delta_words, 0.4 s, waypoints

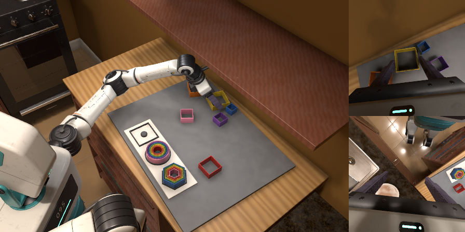R -94 738 207, 0 100 0, 21 0 98, 128. L 168 970 942, 50 85 16, 30 0 -96, 85. Base. Camera 1911, 0 75 66, 100 0 0

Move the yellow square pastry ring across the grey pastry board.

R right 0 L down 3 tipaway 0 close 11 B500500500
